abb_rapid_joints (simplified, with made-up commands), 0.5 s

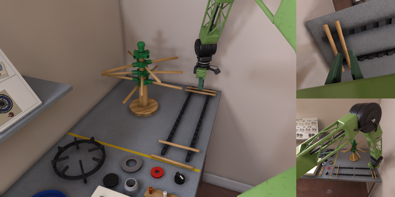R joints 17 63 93 0 23 121, 886 -252 44, 0 0 -100, -67 74 0, 21. Torso joints 871. Base. Camera 24 465 688, 76 -35 -54, -43 -90 -3
MoveAbsJ [17.0,63.4,93.1,-0.2,23.4,121.0], v10, fine, tool0;
g_MoveTo 20.5;
Set_torso [871.1];
Set_base [0.0,0.0,0.0];

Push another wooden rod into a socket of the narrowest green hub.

MoveAbsJ [17.0,64.9,92.6,-0.3,22.4,121.0], v50, fine, tool0;
